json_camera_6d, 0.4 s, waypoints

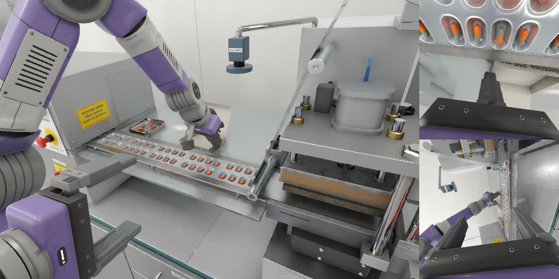R -114 78 329, 42 -25 87, -2 96 29, 94. L 21 6 755, 38 50 78, -80 -23 55, 0. Camera 405, -7 -87 -49
{"right": {"position": [-0.114, 0.078, 0.329], "rotation": [0.907, 0.141, -0.398, -0.023, 0.957, 0.288], "gripper": 0.094}, "left": {"position": [0.021, 0.006, 0.755], "rotation": [-0.458, 0.831, -0.316, -0.804, -0.235, 0.547], "gripper": 0.000}}

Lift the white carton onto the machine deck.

{"right": {"position": [-0.114, 0.078, 0.329], "rotation": [0.907, 0.141, -0.397, -0.023, 0.957, 0.288], "gripper": 0.094}, "left": {"position": [0.023, -0.020, 0.756], "rotation": [-0.457, 0.831, -0.318, -0.804, -0.233, 0.547], "gripper": 0.000}}
